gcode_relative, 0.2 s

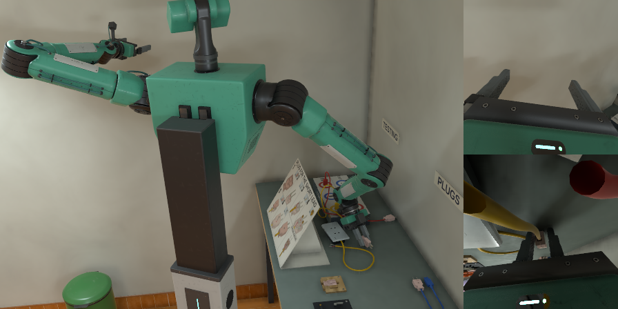R 396 -461 16, -35 -48 -80, 81 -59 0, 25. L 420 501 795, 100 -3 -7, -5 -97 -22, 110. Base. Camera -1217 -631 1165, 83 37 -42, 38 -92 -7

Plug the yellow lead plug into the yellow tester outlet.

T1 G91 G1 X0.0 Y0.0 Z0.0 A0.0 B0.0 C0.0 S24.6
T2 G91 G1 X0.0 Y0.3 Z-0.1
